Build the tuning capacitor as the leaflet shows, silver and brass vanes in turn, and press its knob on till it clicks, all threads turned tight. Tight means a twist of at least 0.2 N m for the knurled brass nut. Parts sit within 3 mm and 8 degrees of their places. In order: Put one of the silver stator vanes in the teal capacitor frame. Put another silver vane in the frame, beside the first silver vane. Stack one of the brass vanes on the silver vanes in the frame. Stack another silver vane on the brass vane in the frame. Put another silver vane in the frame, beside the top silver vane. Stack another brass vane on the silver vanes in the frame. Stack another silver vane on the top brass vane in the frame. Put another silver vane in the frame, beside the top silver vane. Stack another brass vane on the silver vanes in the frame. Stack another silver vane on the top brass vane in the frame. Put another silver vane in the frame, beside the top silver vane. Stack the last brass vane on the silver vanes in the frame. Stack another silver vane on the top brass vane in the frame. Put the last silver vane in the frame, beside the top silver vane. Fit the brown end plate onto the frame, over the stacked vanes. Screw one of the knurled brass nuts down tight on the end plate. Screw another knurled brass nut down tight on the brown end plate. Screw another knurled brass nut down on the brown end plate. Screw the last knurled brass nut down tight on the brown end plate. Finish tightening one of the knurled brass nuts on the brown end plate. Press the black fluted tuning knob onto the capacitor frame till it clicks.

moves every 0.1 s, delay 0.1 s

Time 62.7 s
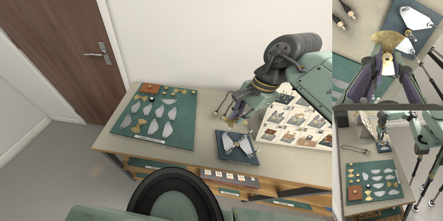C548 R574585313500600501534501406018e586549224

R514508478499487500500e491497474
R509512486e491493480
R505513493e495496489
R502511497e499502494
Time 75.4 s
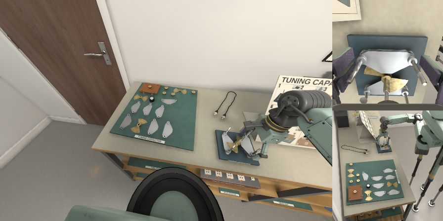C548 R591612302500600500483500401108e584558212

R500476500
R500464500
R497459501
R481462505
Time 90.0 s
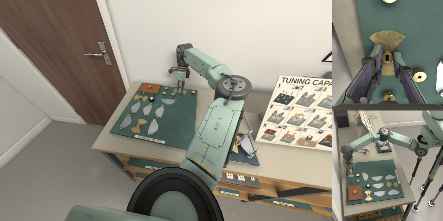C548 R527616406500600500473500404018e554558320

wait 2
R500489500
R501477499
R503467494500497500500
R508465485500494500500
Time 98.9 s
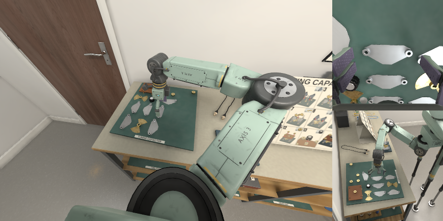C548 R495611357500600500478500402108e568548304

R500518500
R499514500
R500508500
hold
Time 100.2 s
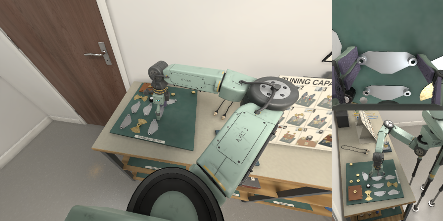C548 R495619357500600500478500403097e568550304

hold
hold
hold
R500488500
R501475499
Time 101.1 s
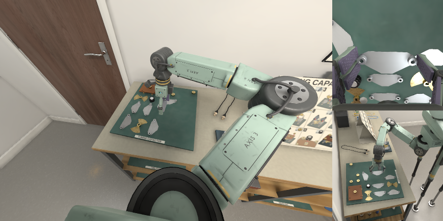C548 R503602352499600500478500402096e574548296

R555487470499499499500
R558488468e528499442
R558489468499499500500e524499438
R557489468499499500500
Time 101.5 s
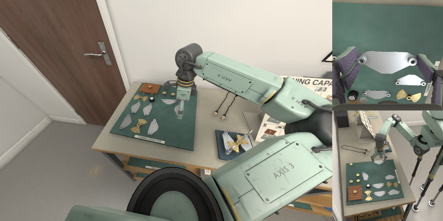C548 R527597339500600501480500402096e586549271

R557490468
R557490468499499499500e510508443
R558491468e502496440
R557492469499499499500e496489440
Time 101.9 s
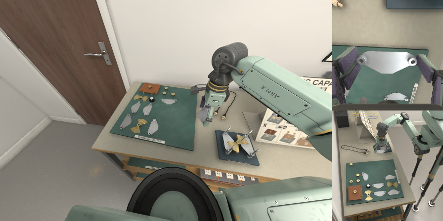C548 R551592325500600500481500402096e590551245

R556494469e495498448
R556497469500499500500e492499452
R550499472e489494459
R544500475499499499500
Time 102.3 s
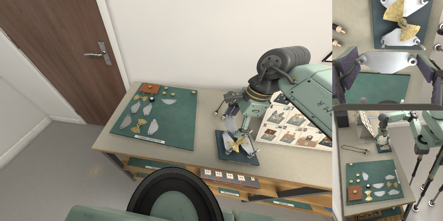C548 R575591311499600500482500402096e586550224

R538501479
R534503482e493499480
R525508486e491492483
R517512490e494496488
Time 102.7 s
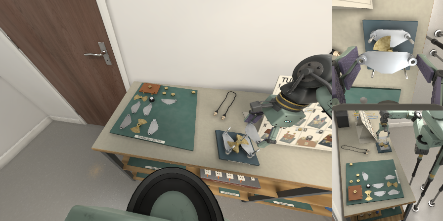C548 R589592303499600500483499401096e583549215

R509513496
R503510499
R500506500
hold
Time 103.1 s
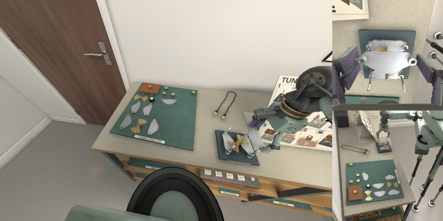C548 R591596302500600499483499401096e583551213

hold
R500503500
R500505500501499500500
R500506500
R500506500500500500500
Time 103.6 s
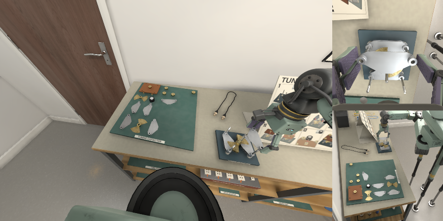C548 R591598302500600500484500401096e583552213

hold
hold
hold
R499508500
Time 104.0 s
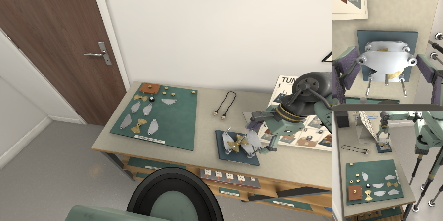C548 R591599302500600500484500401096e583552213

R499517500
R500520500
R500519500
R500515500
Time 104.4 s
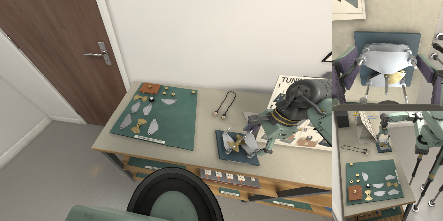C548 R591606302500600500484500401096e584556212

R500510500
R500505500
hold
hold
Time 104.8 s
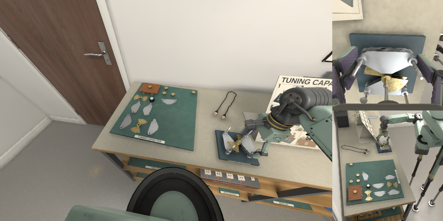C548 R591610302500600500484500401096e584557212

R500500500500500500511
hold
hold
hold
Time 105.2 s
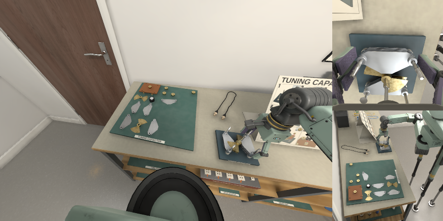C548 R591610302500600500484500401107e584557212

hold
hold
R500488500
R500475500
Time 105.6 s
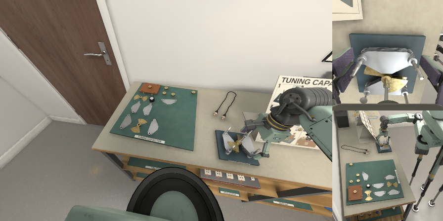C548 R591608302500600500484500401108e584556212

R499464500
R494459502
R475467507
R455478512500501500500
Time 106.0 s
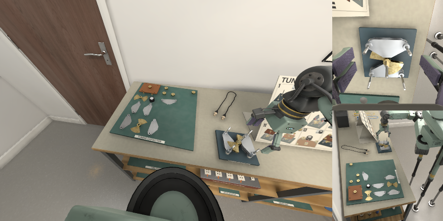C548 R587592303500600500484500401108e582549215

R443491514e498480515
R439499515500501500500e499481520
R438504516500502501500e504490527
R438507516e510502536
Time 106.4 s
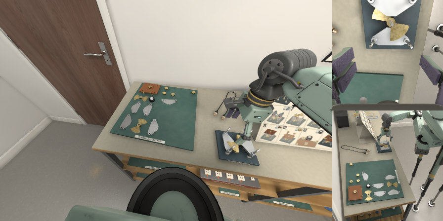C548 R561591310501600500481500402108e583541223

R438510516500501501500e511504543
R438512516500501501500e509504550
R438512516500501501500e506503555
R438513516500501501500e502505562
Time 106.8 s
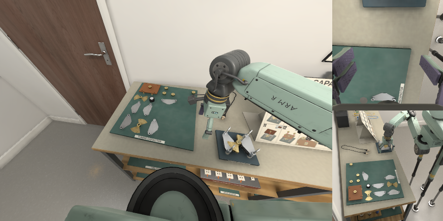C548 R534595317501600500480500402108e587542245

R439513515500502501500e499510567
R439513515e491505567
R441512515e484504567
R444511515501501501500e480507564
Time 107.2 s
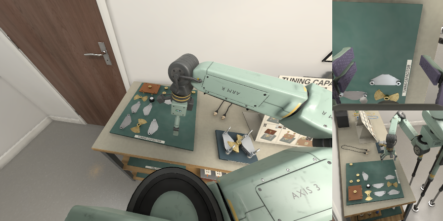C548 R509600324501600499478500402108e583543274

R450511513e477506556
R457511511501501501500e476512550
R464512509e479514541
R472514508
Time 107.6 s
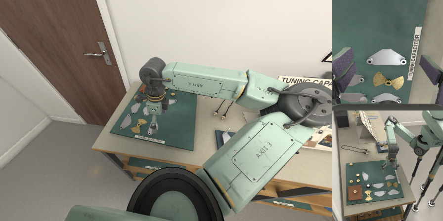C548 R489605329501600500476500403108e573548297

R481515505500500501500
R491514502
R497510501
hold
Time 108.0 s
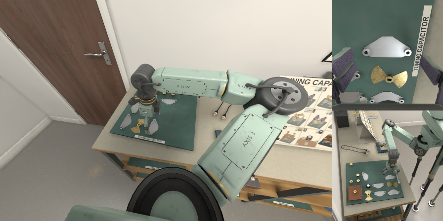C548 R484611331500600500476500403108e569549302

R500500500
hold
R500501500
R500509501500501500500
R500517501
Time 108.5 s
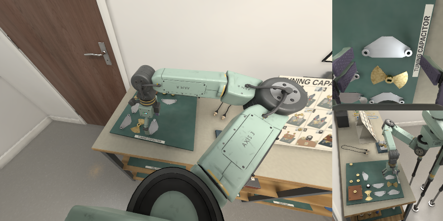C548 R484612331500600500476500403108e570550302

R500518500
R500515500
R500508500
hold
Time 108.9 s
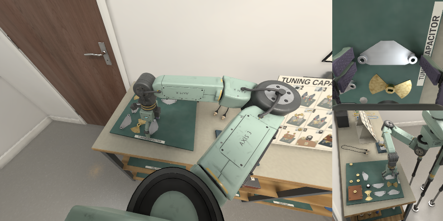C548 R484619331500600500476500403108e570553304

hold
hold
hold
R500500500500500500480
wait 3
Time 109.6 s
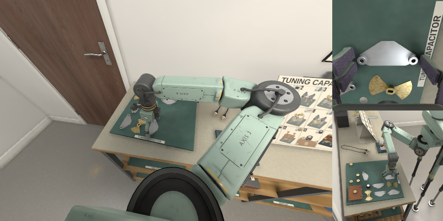C548 R484619331500600500476500403100e570552303

hold
hold
hold
hold
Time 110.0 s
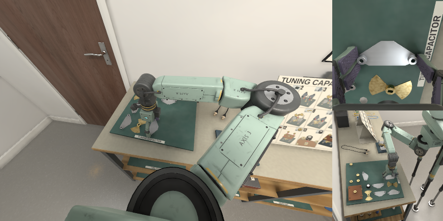C548 R484619331500600500476500403096e570552303

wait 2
R500489500
R501477500
R507467498
R515464496
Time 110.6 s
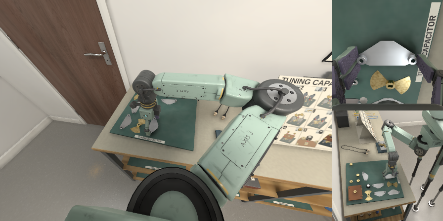C548 R484612331500600500476500403096e571549301

R532469491500499500500
R547477487
R556482484499499500500
R558484484499499499500
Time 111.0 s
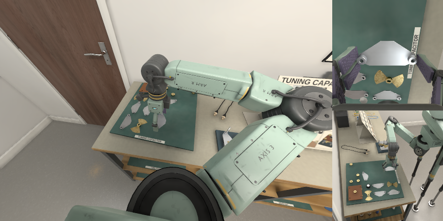C548 R500599327499600501476501403096e582550282

R559485483499499499500e524510441
R560486483499498499500e518502435
R558488483e509492433
R559491484e504493434
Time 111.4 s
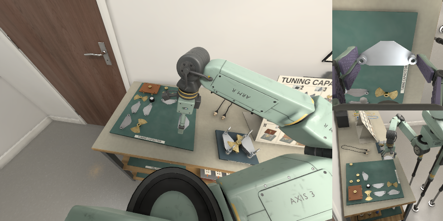C548 R525593319499600500479500402096e590551254

R558494484500499499500e498494439
R557497484e494493442
R553499485e492494452
R547500487499499499500e495502465
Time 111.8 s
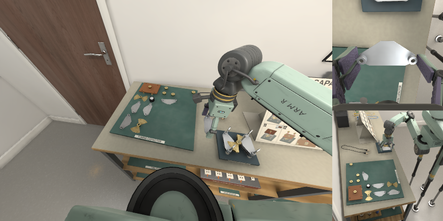C548 R550590312499600501480500402096e588550230

R540501489e495503475
R535504490e492495476
R525508493e493494482
R517512496
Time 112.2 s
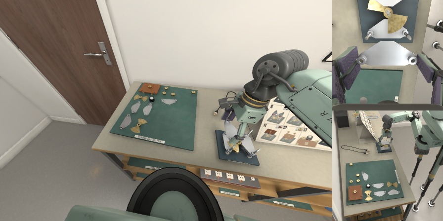C548 R566591307500600500481500402096e585549220

R508513499
R503511499
hold
hold
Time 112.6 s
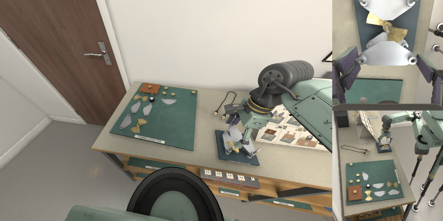C548 R569596306500600500481500402096e585551219

hold
R500503500
R499506500500499500500
R499507500
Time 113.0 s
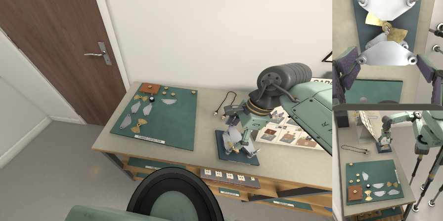C548 R569598306500600500481500402096e585552219

R500506500
R500504500
hold
hold
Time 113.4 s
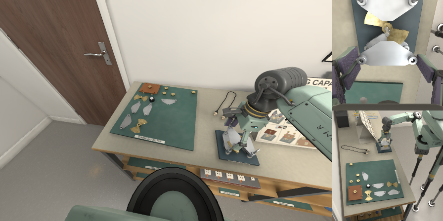C548 R569599306500600500482500402096e586553218

R500508500
R500516500
R500519500
R500518500
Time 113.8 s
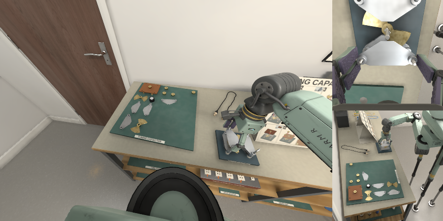C548 R569605306500600499482499402096e586556218

R500516500
R500511500
R500505500
hold
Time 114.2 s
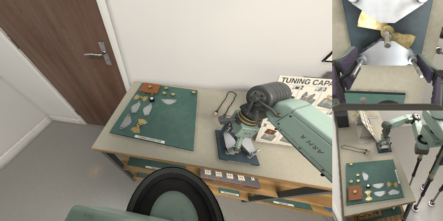C548 R569610306500600500482500402096e587558218

hold
R500500500500500500511
hold
hold
hold
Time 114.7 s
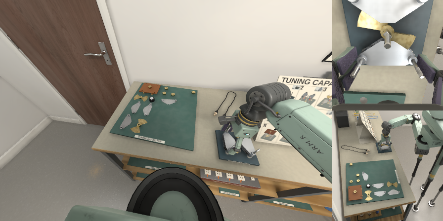C548 R569610306500600500481500402105e587558218

hold
hold
R500489500
R499476500
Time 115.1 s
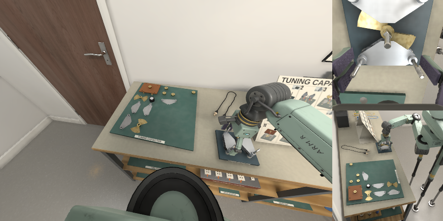C548 R569608306500600500482500402108e586557218

R499466500
R495462501500498500500
R479467506500491500500
R460476511500483500500
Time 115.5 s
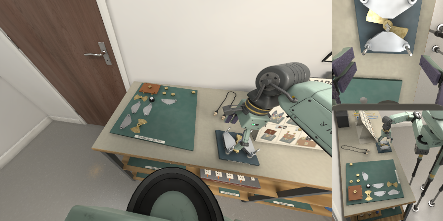C548 R565593307500600500487500401108e585550221

R447488514500480500500e504487533
R442497515500480501500e503487539
R440502515500479501500e502488545
R439503516500479501500
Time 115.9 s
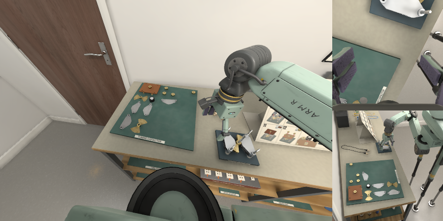C548 R541590314500600500518500402108e587545238

R440503516500479501500
R441504515500479501500
R441505515500480501500e490503569
R439505516500479501500e485505572
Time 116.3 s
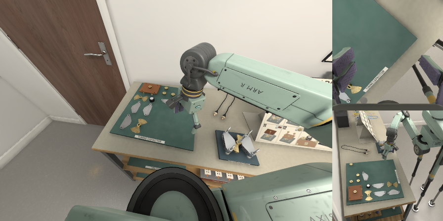C548 R515592321501600500547499412108e585542264

R439506516500479501500e476499568
R442505515501480501500e472507567
R445504514501481501500e469511563
R448505514500482501500
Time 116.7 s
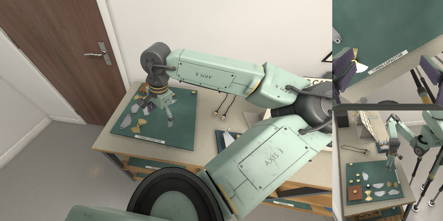C548 R490594328500600500572500430108e573543294

R452505512500483501500
R459505510501486501500
R466507509501488501500
R473510508501490500500
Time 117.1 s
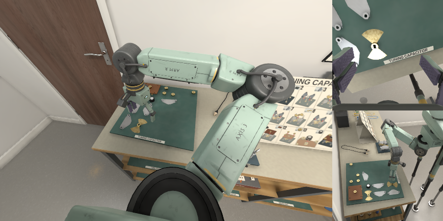C548 R472596332500600499585500448108e559543310

R482513505501493500500
R491513503
R497508501500499501500
R499503500
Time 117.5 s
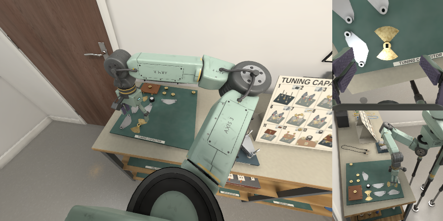C548 R466601334500600500589500454108e554545315

hold
hold
R500505500500500500460
R500510500500499500460
R500513500500499500460
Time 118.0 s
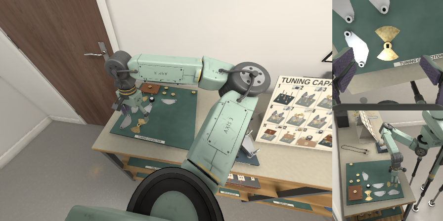C548 R466602334500600500589500454106e555546315

R500514500500499500460
R500515500500499500460
R500516499500500500460
R500514499500500500460
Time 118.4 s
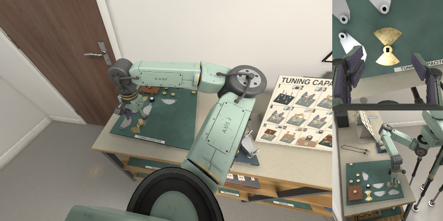C548 R466609334500600500589500455073e555549316

R500512500500499500465
R500511500
R500510500
R500508500
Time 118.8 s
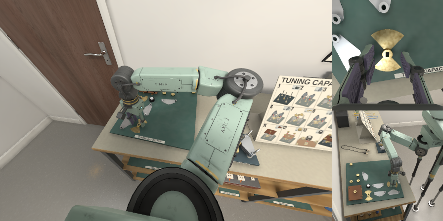C548 R466614334500600500590500456037e555552317

R500506500
R500503500
hold
hold
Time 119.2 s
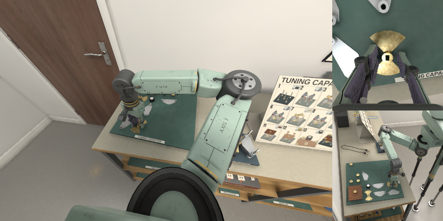C548 R466616334500600500590500456034e555552317

R500500500500500500476
hold
hold
hold
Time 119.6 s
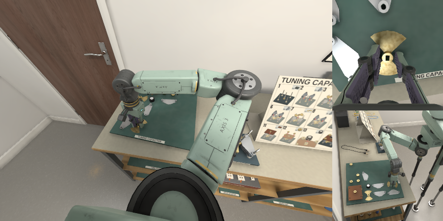C548 R466616334500600500590500456019e555552317

hold
hold
hold
hold
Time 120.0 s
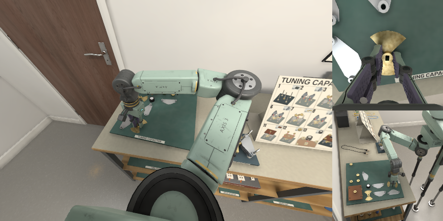C548 R466616334500600500590500456018e555552317

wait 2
R500489500
R501477500
R508467498500502500500
R517464496500504500500
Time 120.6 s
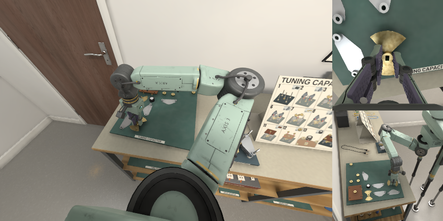C548 R468608333500600500589500455018e556549315

R534469492500506500500
R549479488500508500500
R558485486500509500500
R560488485499509499500
